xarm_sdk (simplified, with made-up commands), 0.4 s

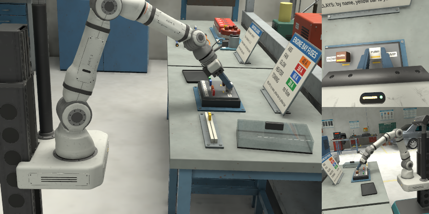R 645 148 79, 64 -2 -77, -4 -100 0, 25. Base. Camera 312 -1574 607, 4 94 -34, 100 -3 3
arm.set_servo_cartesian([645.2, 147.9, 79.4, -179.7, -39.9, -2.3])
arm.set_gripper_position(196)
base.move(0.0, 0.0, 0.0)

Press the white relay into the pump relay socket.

arm.set_servo_cartesian([645.1, 147.5, 72.8, -180.0, -40.4, -2.2])
arm.set_gripper_position(3)
